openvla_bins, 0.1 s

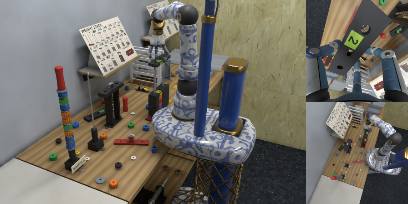R 24 -253 1732, -1 87 49, -91 -22 36, 53, tips 0 -48 147, 17 17 145, -27 16 145. Base. Camera 955, 0 -89 -46

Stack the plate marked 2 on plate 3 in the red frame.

127 130 130 128 128 128 68 128 128 128 128 128 128 128 128 128 128 128 128
